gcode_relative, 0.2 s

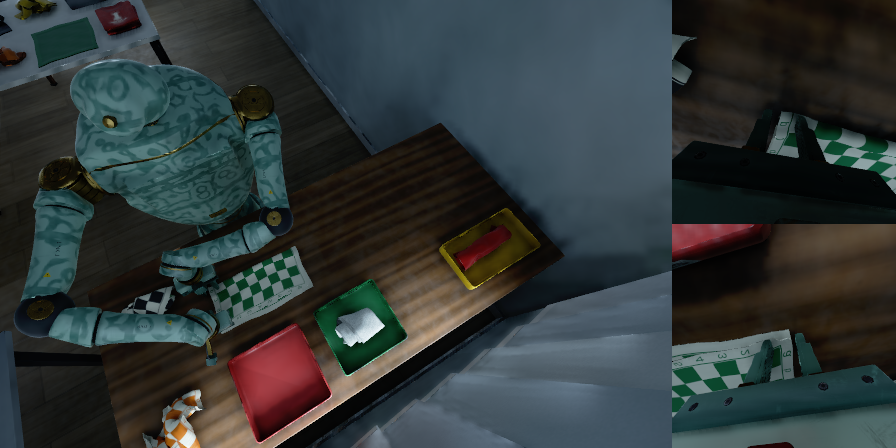R 493 -143 15, -13 0 -99, -1 -100 0, 32. L 362 -134 16, 12 0 -99, -1 100 0, 33. Base. Camera 763 118 1005, -37 21 -91, 50 87 0

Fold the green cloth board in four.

T1 G91 G1 X0.5 Y0.4 Z-1.1 A0.0 B0.0 C0.0 S31.7
T2 G91 G1 X0.3 Y0.1 Z-1.1
